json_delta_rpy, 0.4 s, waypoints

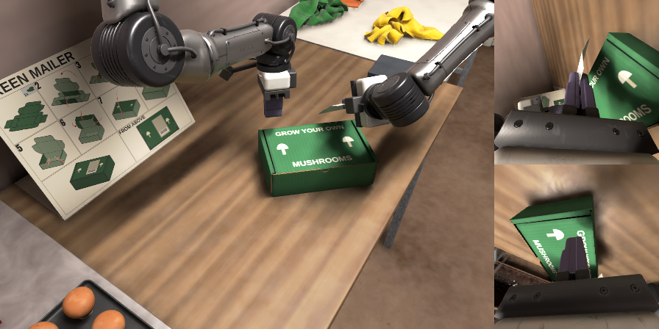R 80 -14 940, 13 -3 -99, -97 21 -14, 0. L 154 141 968, -82 6 -57, 57 -4 -82, 0. Base. Camera 756 -327 1476, -68 25 -69, 36 93 -1

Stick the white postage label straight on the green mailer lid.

{"right": {"position": {"x": 0.2, "y": -0.3, "z": 0.0}}, "left": {"position": {"x": 28.4, "y": -62.6, "z": -2.6}, "rotation": {"roll": 0.1, "pitch": 0.0, "yaw": -7.6}}}
